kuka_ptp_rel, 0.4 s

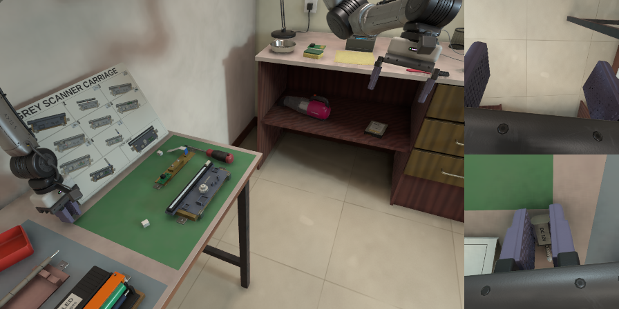R joints 11 66 -96 75 -44 -4 -82, 124 -525 21, 14 11 -98, 63 -78 0, 18. L joints 27 25 -25 95 50 -97 145, 524 195 322, 6 -33 -94, -91 -40 8, 94. Torso joints 657. Base. Camera 847 -447 621, -68 42 -60, 55 83 -4

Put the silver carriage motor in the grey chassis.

R: PTP_REL {A1 20.51, A2 1.85, A3 -24.06, A4 12.68, A5 21.88, A6 -10.56, A7 -2.72}
R: GRIP(0.0)
L: PTP_REL {A1 -0.05, A2 0.05, A3 0.02, A4 0.08, A5 0.02, A6 -0.04, A7 0.02}
